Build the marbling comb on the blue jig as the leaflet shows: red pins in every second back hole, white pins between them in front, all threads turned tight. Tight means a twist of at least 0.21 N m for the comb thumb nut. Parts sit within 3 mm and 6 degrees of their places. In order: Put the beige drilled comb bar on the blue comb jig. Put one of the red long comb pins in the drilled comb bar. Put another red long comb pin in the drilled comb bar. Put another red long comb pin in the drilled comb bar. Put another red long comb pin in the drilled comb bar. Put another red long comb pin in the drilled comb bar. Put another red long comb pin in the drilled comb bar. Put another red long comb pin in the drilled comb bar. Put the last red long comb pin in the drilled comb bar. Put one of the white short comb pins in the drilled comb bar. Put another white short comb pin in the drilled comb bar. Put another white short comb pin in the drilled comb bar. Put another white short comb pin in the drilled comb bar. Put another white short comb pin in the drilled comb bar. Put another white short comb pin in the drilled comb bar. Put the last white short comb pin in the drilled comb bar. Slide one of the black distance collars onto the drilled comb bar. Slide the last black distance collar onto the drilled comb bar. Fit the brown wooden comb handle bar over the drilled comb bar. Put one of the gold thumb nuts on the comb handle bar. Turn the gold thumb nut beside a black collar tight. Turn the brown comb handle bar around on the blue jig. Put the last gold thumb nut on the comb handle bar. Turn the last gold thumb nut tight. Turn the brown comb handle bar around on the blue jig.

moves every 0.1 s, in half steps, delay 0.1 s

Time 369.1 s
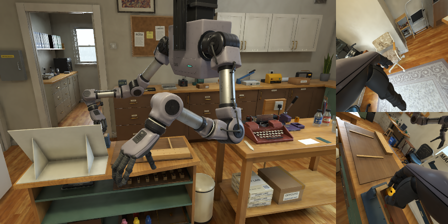C518 R389629560500600500573500432024t515527625i522566625m505566625r489540566l473538559e446564581 L475590381500600500586500550096t515512623i526395624m505394625r484394622l460398603e558579430

R500500500i500499500m500496500
Rt500507499i500497499m500499500
R498500500500526500500t501517496i499493498m500495498r500500497l500500498
R500500500500566502500t502525492i499488496m500491495
R502502502500594500500t502521493i499489496r500500497l500500497
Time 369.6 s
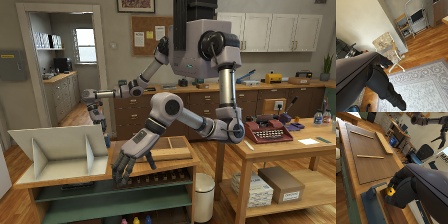C518 R389629559500600500569500428021t515528624i522563625m505564625r489540565l473538559e447564582 L475590381500600500586500550096t515512623i526395624m505394625r484394622l460398603e558579430

R502500500500604500500t503522492i499488496m500489495r500500497
R500500500498602500500t504523492l500500498
R500500500498604502500r500500497l500500498
R500500500498604502500r500500497l500500498
R500500498498606502500
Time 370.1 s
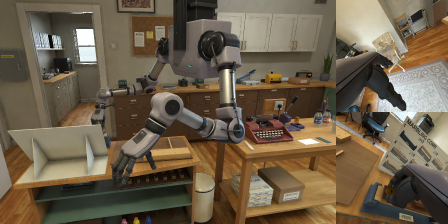C518 R389629559501600501487501401019t514529624i522563625m505564624r489540561l473538555e465565606 L475590381500600500587500550096t515512623i526395624m505394625r484394622l460398603e559578430

R500500498498604502500r500501497l500501498
R500500500498604502500
R500500500500604502500
R498500500502602502500i499488496r500501499l500501498
R498500500502602502500
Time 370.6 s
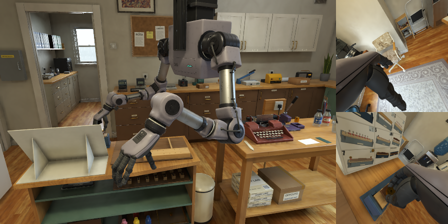C518 R389629559501600500411501454019t514530624i522563625m505564625r488541557l473539553e484573604 L475590381500600500586500550096t515512623i526395624m505394625r484394622l460398603e558579430

R498500500502606502500
R498500502502608502500
R500500502502606500500
R500500502504604499500
R500500502504604499500
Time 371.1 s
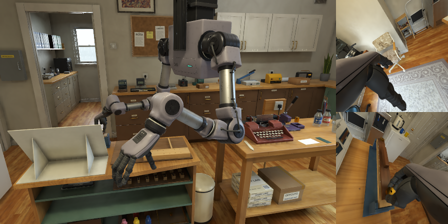C518 R389629559500600498411501546019t515530624i522563625m505564624r488542556l472540551e487583579 L475590381500600500586500550096t515512623i526395624m505394625r484394622l460398603e558579430

R500500502504606499500
R500500502502604500500t504522493r500501500l500501500
R500500502502602498500t502511497i500494498m500495498
R500500502502604498500t499500500i500501500m500500501r500499500l500499500
R502500502502550498500t499500500m500501500r500499500l500499500
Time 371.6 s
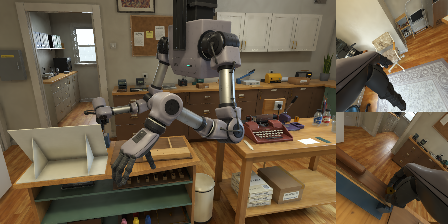C518 R389629559499600499486501599019t515529624i522563625m505563624r488543556l472540551e471581559 L475590381500600500586500550096t515512623i526395624m505394625r484394622l460398603e558579430

R502500500502468498500t500500499i500501500m500501500
R504500499500414498500t501500500i500501500m500501499
R502498500500400500500t500499500i500502500m500502500
R500496500500394500500t500496500i500505500m500505500r500500501l500500501
R500496500500394500500i501506500r500499505l500499504
